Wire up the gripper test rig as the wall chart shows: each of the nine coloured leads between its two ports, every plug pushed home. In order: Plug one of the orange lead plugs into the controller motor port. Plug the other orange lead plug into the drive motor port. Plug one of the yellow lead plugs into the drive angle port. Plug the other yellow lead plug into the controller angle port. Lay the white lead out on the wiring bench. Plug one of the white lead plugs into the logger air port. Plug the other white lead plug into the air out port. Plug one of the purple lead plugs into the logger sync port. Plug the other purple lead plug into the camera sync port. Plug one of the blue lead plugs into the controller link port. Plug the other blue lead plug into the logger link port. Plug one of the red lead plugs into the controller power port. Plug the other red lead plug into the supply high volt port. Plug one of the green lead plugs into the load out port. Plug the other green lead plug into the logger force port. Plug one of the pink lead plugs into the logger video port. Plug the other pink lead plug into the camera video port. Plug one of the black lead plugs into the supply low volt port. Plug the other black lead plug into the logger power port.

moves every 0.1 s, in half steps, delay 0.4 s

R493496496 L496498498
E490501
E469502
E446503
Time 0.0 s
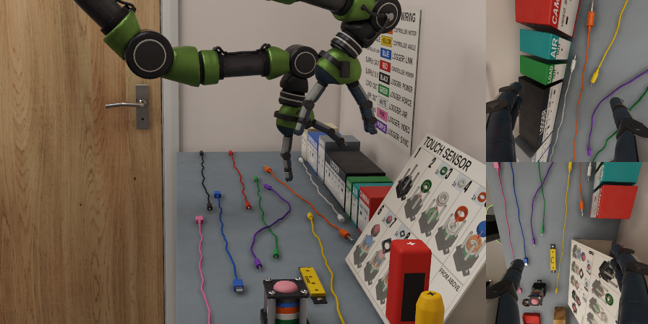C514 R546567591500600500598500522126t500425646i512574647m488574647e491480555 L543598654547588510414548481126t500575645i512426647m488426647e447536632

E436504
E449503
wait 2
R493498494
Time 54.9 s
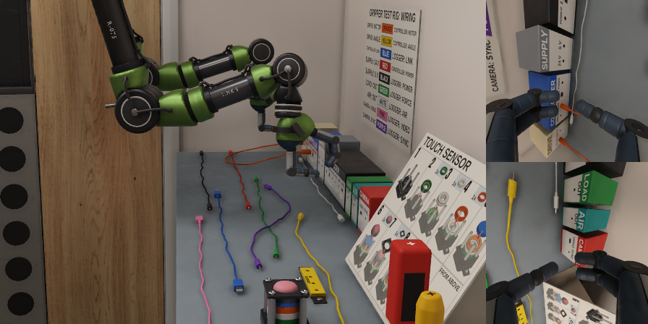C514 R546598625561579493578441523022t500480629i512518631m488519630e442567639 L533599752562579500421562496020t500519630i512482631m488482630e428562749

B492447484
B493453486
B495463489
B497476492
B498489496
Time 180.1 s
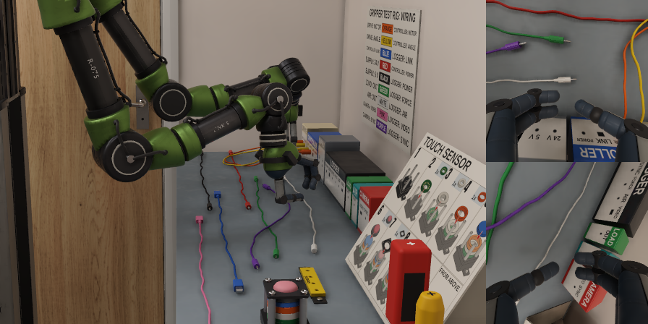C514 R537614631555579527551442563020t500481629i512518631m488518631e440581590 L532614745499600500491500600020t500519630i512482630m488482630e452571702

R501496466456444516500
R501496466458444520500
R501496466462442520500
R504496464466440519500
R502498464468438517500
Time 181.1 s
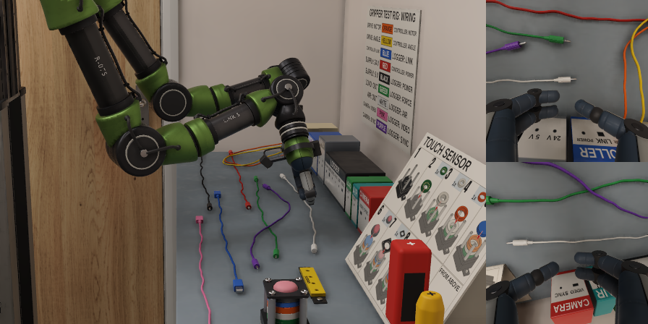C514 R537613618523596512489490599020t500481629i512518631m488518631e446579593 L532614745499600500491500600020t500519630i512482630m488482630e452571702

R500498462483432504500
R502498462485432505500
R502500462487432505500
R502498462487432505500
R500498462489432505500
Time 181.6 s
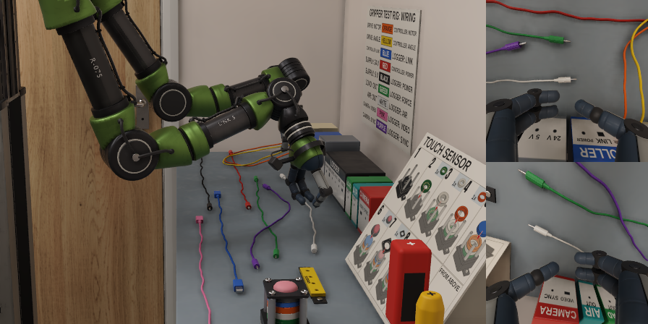C514 R538613610514599507447501585020t500481629i512518631m488518631e443580590 L532614745499600500491500600020t500519630i512482630m488482630e452571702

R500498462489432507500
R502498462491434507500
R502498464491438507500
R501500468493444507500
R500500476495456506500
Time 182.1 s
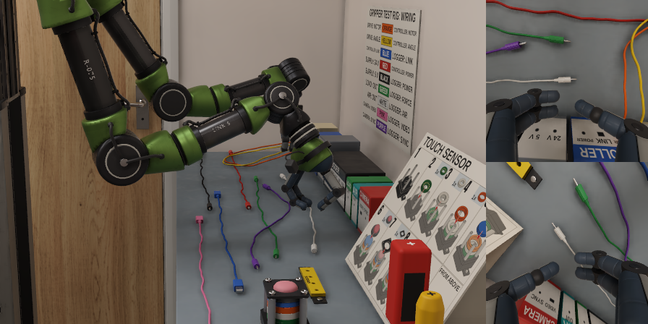C514 R538613603507600504414504551020t500481629i512518631m488518631e439582586 L532614745499600500491500600020t500519630i512482630m488482630e452571702

R500498482498470504500 L498498500
R499498490
R498498496500492500500
hold
hold
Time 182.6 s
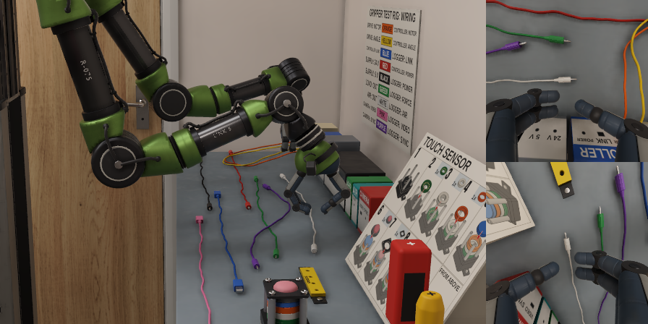C514 R538614597501600500401501514020t500481629i512518631m488518631e439582583 L532614745499600500491500600020t500519630i512482630m488482630e452571702

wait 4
R496500500
hold
hold
hold
R498516498t500496501i500504500m500504500
R496536496
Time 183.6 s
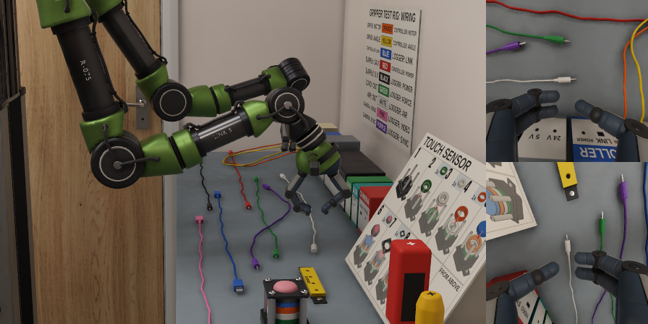C514 R538613596501600500400501509020t500481629i512518631m488518631e439582582 L532614745499600500491500600020t500519630i512482630m488482630e452571702

R495566493t500497500i500503500
R495584491t500499500
R495584493500500500500
R497570494
R496550496
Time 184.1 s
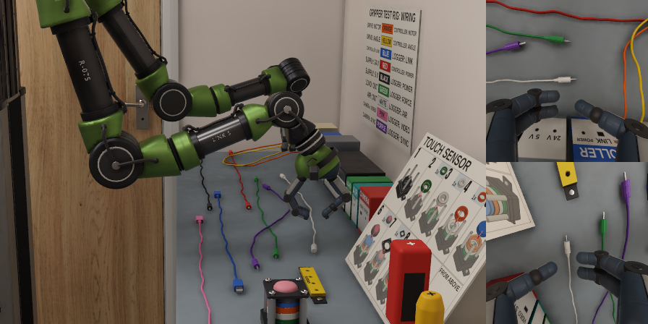C514 R538617596500600500400500509026t500478630i512521631m488521631e438582582 L532614745499600500491500600020t500519630i512482630m488482630e452571702

R498530498
R498516500
hold
hold
hold
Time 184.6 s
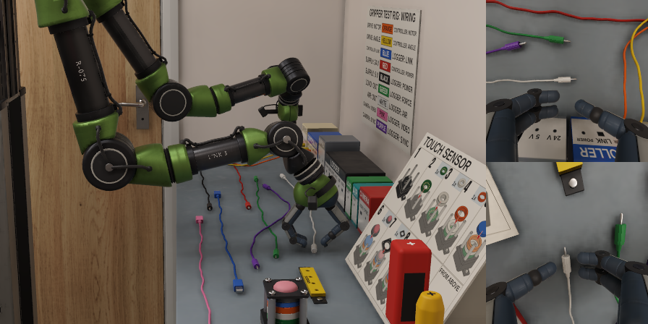C514 R538632595500600500400500509027t500477630i512522631m488522631e435583582 L532614745499600500491500600020t500519630i512482630m488482630e452571702

hold
R500512500t500505500i500495500m500495500
R500524500
R500526500t500505500i500495500m500495500
Rt500505500i500495500m500495500
Ri500495500m500495500
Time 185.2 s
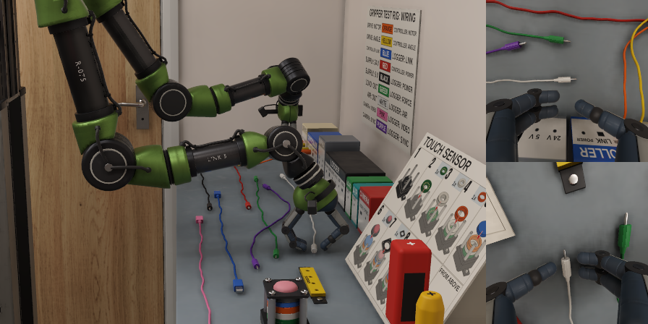C514 R538633595500600500400500509026t500478630i512521631m488521631e435583582 L532614745499600500491500600020t500519630i512482630m488482630e452571702

Rt500503501i500495500m500495500
Rt500503501i500495500m500495500
Rt500498502i500496501m500496501
Rt500500501i500499500m500499500
Rt500505497i500496497m500496497
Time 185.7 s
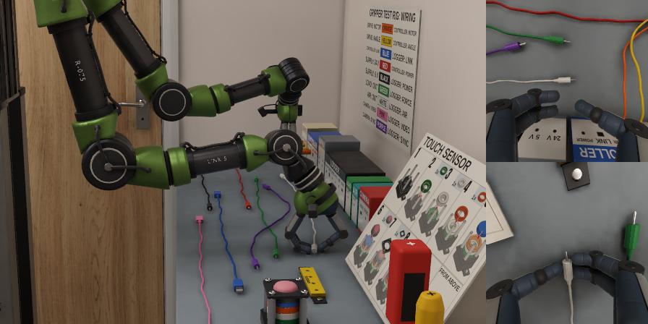C514 R538634595501600500400501509011t500486628i512514630m488514630e435583582 L531614745499600500491500600020t500519630i512482630m488482630e452571702

Rt500511493i500493495m500493495
Rt500512493i500492495m500492495
Rt500510495i500493497m500493497 Lt500505500i500495501m500496501
R494506497 Lt500507500i500493501m500493501
R494504497 L498498498500500498500i500494500m500494500
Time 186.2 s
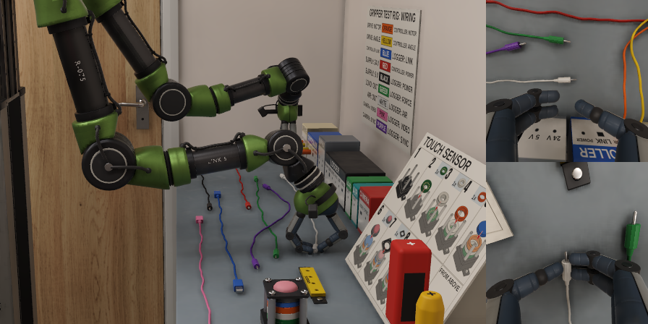C514 R538635595501600500400501509006t500487627i512510629m488511629e435583582 L531614745499600500491500600020t500519630i512482630m488482630e452571702

R496498498
R496490500
R496480500 Li500499500
R496468502500500498500t500508496
R496458504t500505498i500494498m500494498
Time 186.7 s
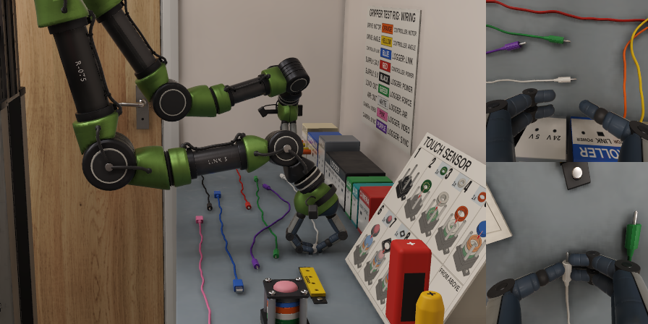C514 R538635595501600500400501509005t500489626i512510629m488510628e435583582 L532614745500600500491500600033t500526630i512476631m488476631e452572702

R495450506
R496450504t500506497
R500454500500500502500t500507496
R502464496
R503474494
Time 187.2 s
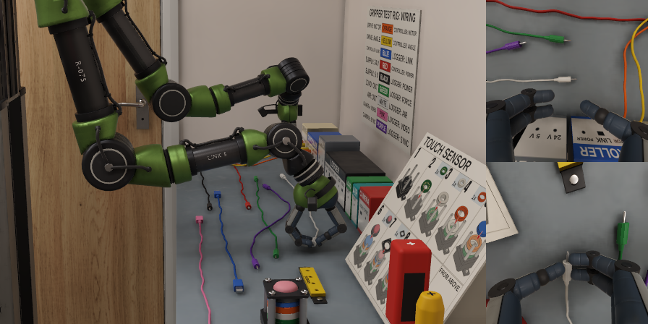C514 R538630595501600500400501509005t500489627i512510630m488511630e435583582 L532613745500600500491500600034t500526630i512475630m488475630e451572702

hold
R500492496
hold
hold
hold
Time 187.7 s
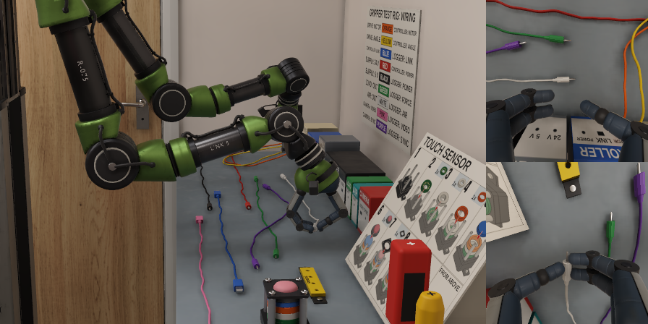C514 R538623595500600500400500509005t500488627i512510630m488511630e437583582 L532614745500600500491500600034t500526630i512475630m488475630e451572702

R498494500 L498494500
R498482500e504482500 L498480500e502480500
R498464500e504464500 L498462500e504462500
R498448500e504448500 L498448500e504448500
R498446498e504444500 L498446498e502442500
R498456498e504452500 L498456498e502452500
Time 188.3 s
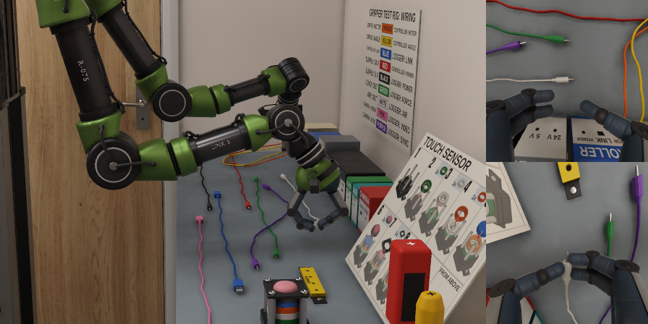C514 R538621595500600500400500509005t500488627i512510630m488511630e437582582 L532613745500600500491500600034t500526630i512475630m488475630e451571702

R498474498 L498472498
hold
hold
hold
R498498500500506500500 L498508500
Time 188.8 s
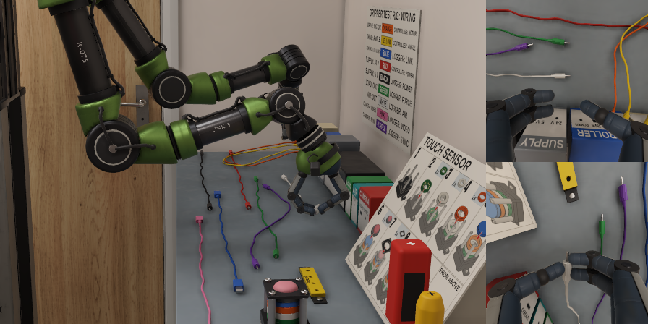C514 R539613595500600500400500509005t500488627i512510630m488511630e437574582 L532604745500600500491500600034t500526630i512475630m488475630e451563702

R496498500500512500500 L496520500
R496500502500526500500 L496536500
R496502504500538500500 L498544500
R495504506500552500500 L498544500
R494506503500562500500 L498538500
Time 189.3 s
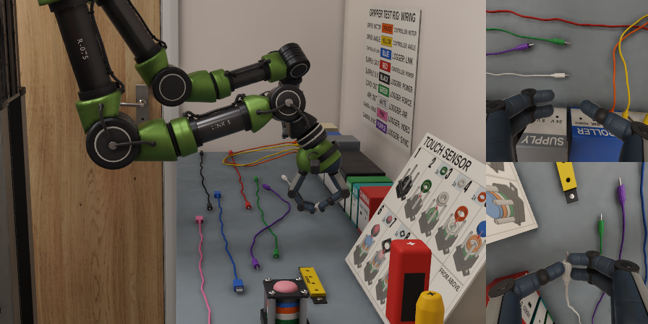C514 R539612595500600500401500510005t500488627i512510630m488511630e437573582 L532604745500600500491500600034t500526630i512475630m488475630e451562702

R494506503500566500500 L498524500
R494506503500568500500
R494504503498570500500
R494506503498570500500
R495504506498570500500
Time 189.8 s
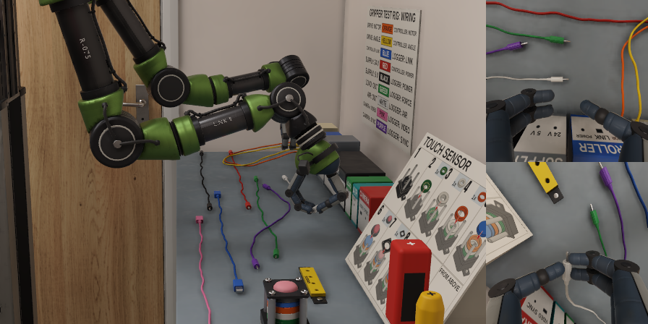C514 R538613596500600500408500540005t500488627i512510630m488511630e438572583 L532612745500600500491500600034t500526630i512475630m488475630e451562702

R494506503500568500500
R495506506500568500500t500507497i500493497m500493497
R494506503500568500500
R494506503500570498500
R492506503503570494500
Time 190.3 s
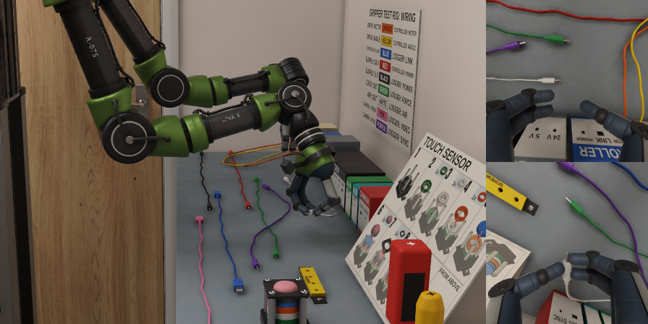C514 R537615597500600500437500578005t500488627i512510630m488511630e443571586 L532613745500600500491500600034t500526630i512475630m488475630e450562702

R492506503505570490500
R492506503510568485500
R492506503514568479500
R490506501517568474500
R490506501519568472500
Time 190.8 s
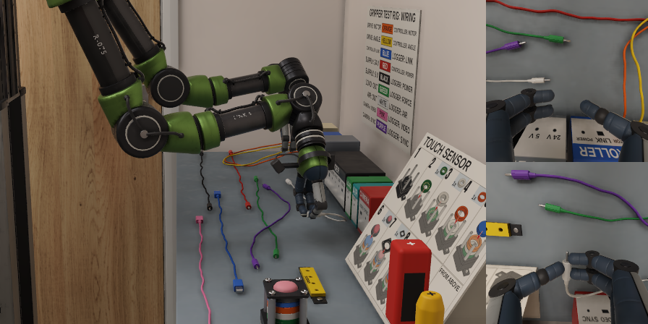C514 R536616598503600501484499599005t500488628i512510630m488510630e449568589 L532613745500600500491500600034t500526630i512475630m488475630e450562702

R490506501523568472500
R490506503525568472500
R490508503529568473500
R490508503531566475500
R492508503532564477500
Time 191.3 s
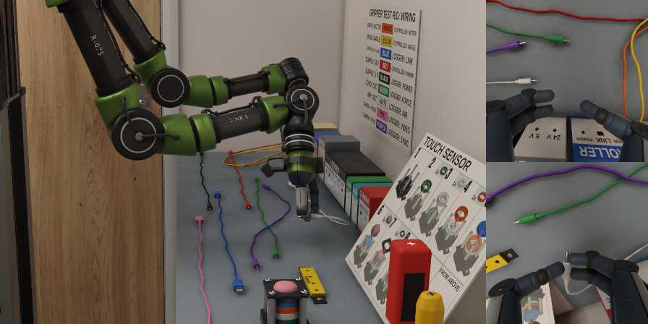C514 R535618599519598506525489596005t500488628i512510630m488510630e447569588 L532613745500600500491500600034t500526630i512475630m488475630e450562702

R492506503532564481500
R492506503534566485500
R492508503533566491500
R492508503535566495500
R492506503534566499500
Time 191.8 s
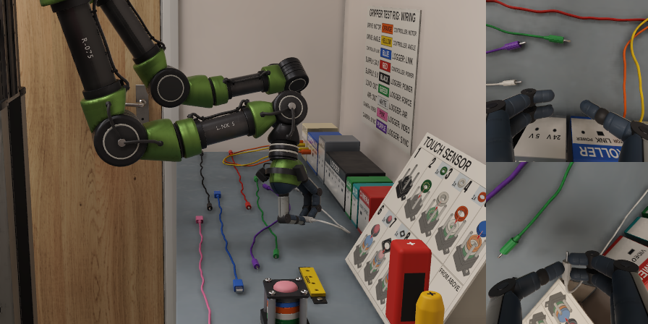C514 R534619600540591511561464571005t500488628i512510630m488510630e439572585 L532613745500600500491500600034t500526630i512475630m488475630e450562702

R492506503534564503500
R494506503531560507500
R496506504527554509500
R496504504521542508500
R496502504516530506500
